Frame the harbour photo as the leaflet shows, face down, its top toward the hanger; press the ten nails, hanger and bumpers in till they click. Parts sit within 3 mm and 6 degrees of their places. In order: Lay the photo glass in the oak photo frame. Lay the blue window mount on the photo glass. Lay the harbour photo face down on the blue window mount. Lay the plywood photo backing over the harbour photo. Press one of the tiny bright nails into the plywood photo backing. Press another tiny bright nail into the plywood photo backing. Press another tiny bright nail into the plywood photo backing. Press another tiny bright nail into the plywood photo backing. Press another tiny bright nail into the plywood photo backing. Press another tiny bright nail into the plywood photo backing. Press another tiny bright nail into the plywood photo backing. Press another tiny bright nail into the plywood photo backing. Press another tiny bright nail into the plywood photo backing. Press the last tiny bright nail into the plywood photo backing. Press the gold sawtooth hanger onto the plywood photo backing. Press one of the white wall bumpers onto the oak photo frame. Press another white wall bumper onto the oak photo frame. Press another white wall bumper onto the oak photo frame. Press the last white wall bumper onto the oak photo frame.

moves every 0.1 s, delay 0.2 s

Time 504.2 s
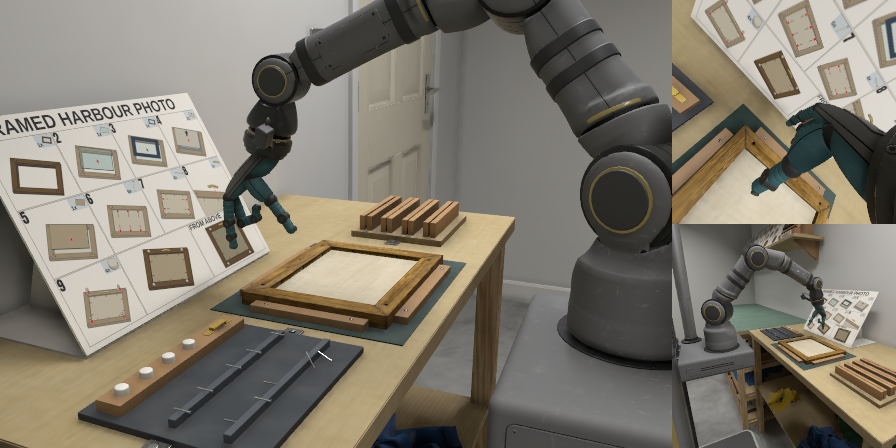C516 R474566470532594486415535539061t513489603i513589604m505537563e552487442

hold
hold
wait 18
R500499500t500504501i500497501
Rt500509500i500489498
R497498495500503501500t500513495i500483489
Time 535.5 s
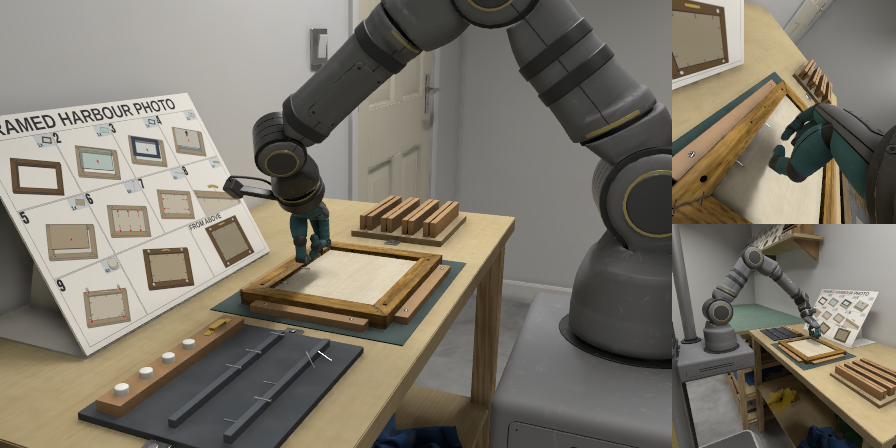C516 R490578471500600500544500590004t515528591i515551591m505536562e541486421

R492500398500506499500
R492500398500506500500
R492500398499506500500
R492500398499506500500
R492501402499506499500e482519472
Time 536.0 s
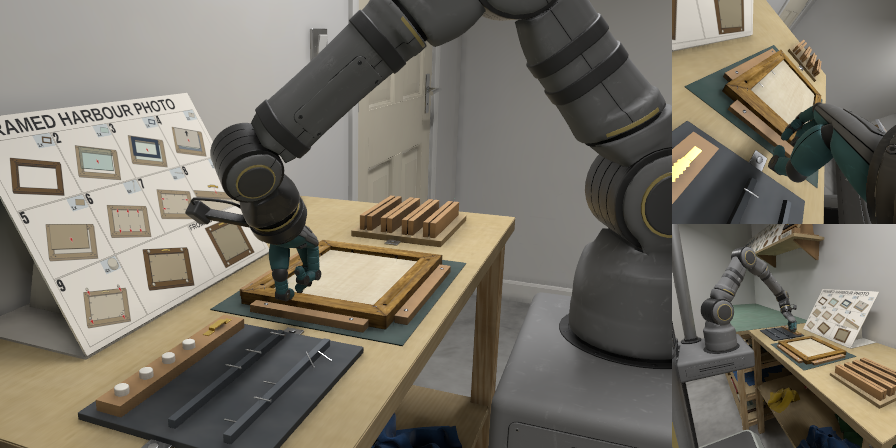C516 R486578431500600501551500586004t515527591i515551591m505537562e539486409

R494502413499506499500
R495504429499505499500
R497508451
R498510470499502500500
R499510486
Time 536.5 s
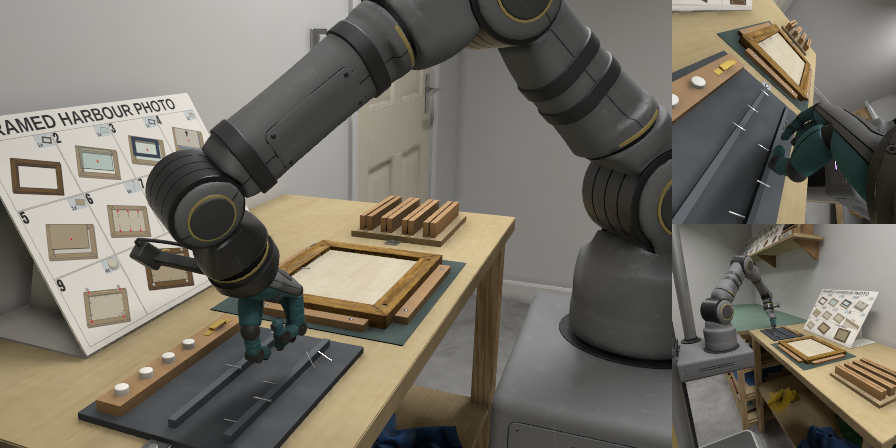C516 R483578396500600500558500582004t515527591i515551591m505537562e533494398

R500508495
hold
hold
hold
hold
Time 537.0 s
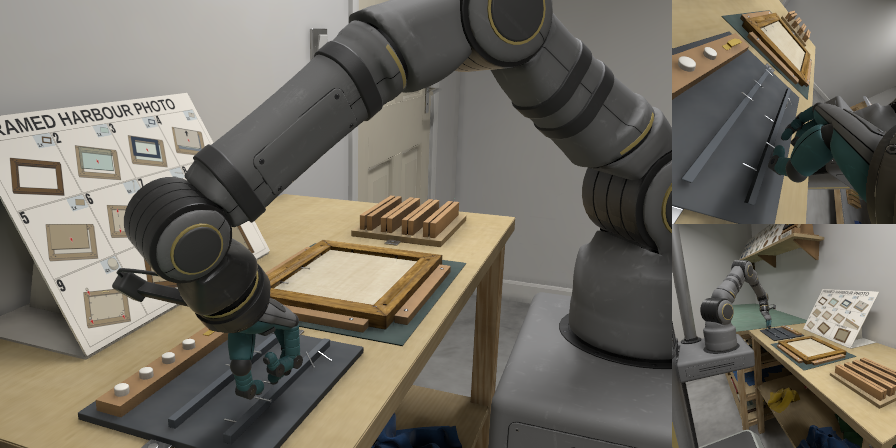C516 R483582390500600500559500581004t515527591i515551591m505537562e531496396

hold
hold
R500499502
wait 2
R500501502
R500502502
R500505502500499500500
R500507501
R500508501
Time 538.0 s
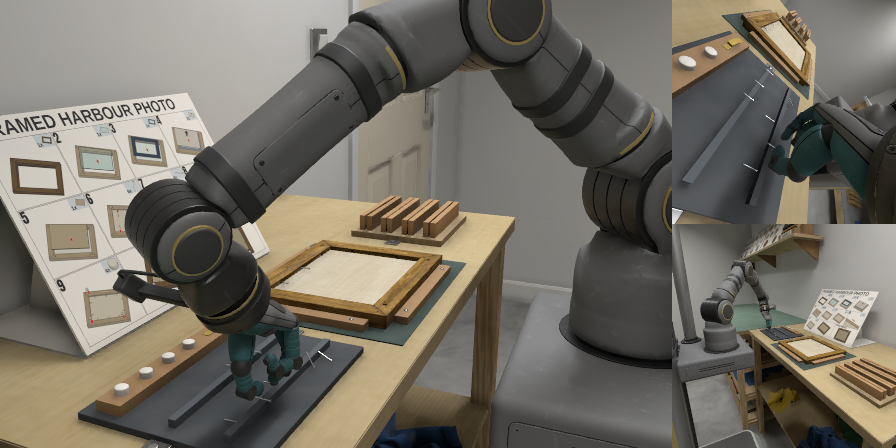C516 R483582391500600500559500581004t515527591i515551591m505537562e531496397

R500507501
hold
hold
hold
Rt500504500i500498500
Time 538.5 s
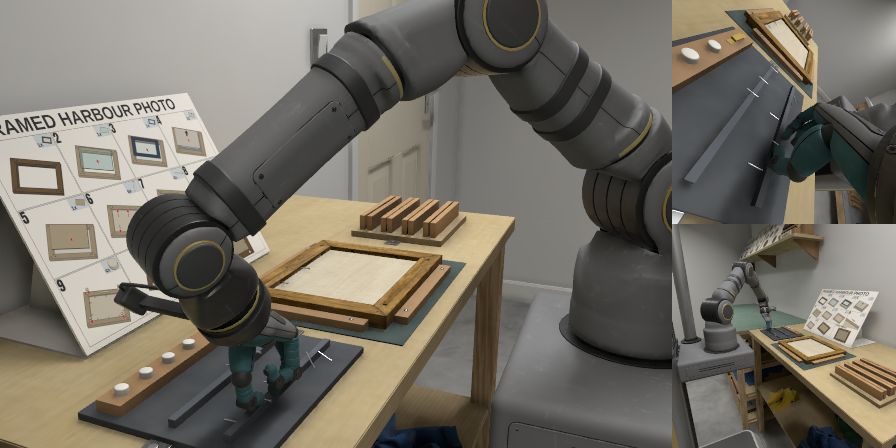C516 R483585391500600500558500582004t515527591i515551591m505537562e530497396

Rt500506500i500496501
hold
Rt500504500i501495500
Rt500503500i501495500
Rt500503500i501495500
